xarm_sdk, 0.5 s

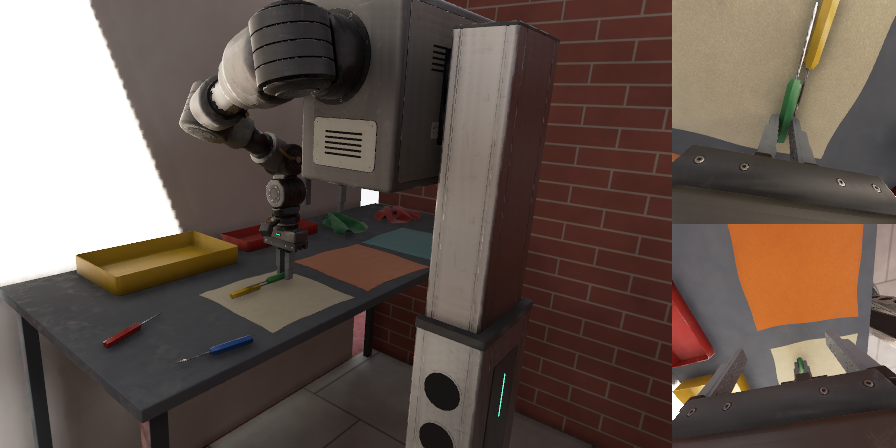R 428 -222 183, 0 0 -100, -100 0 0, 110. L 412 -66 28, 0 0 -100, 100 0 0, 16. Base. Camera -392 718 448, 62 -75 -25, -76 -64 4
right.set_servo_cartesian([428.4, -221.6, 182.6, -179.8, 0.1, -90.1])
right.set_gripper_position(850)
left.set_servo_cartesian([411.9, -65.8, 27.7, -179.8, 0.0, 90.1])
left.set_gripper_position(122)
base.move(0.0, 0.0, 0.0)

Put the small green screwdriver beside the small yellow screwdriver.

right.set_servo_cartesian([428.5, -221.5, 182.6, -179.8, 0.1, -90.1])
left.set_servo_cartesian([412.7, -67.1, 16.9, -179.8, 0.0, 90.1])
left.set_gripper_position(85)
